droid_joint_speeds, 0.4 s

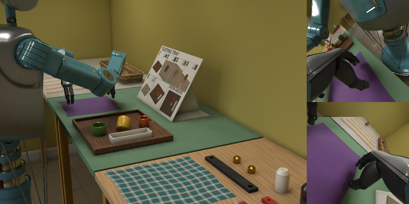R joints 68 2 -53 65 61 -70 -27, 566 65 847, 0 0 -100, 29 96 0, 52, tips 15 13 124, 21 80 125, 4 80 125. L joints 80 53 -87 120 99 -57 -49, 360 123 846, 1 0 -100, 29 96 0, 68, tips 15 -5 124, 21 -88 126, 4 -89 125. Torso joints 249. Base. Camera -446 -1600 1400, 58 76 -30, 79 -61 -2

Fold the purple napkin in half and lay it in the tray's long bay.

[0.00, 0.00, 0.00, 0.01, -0.01, 0.00, 0.01, 0.46, 0.000, 0.000, 0.000, 0.000, 0.000, 0.000, 0.000, 0.000, 0.000, 0.00, 0.00, 0.00, 0.00, 0.01, -0.01, 0.00, 0.30, 0.000, 0.000, 0.000, 0.000, 0.000, 0.000, 0.000, 0.000, 0.000, 0.000, -0.004, 0.000, 0.027]
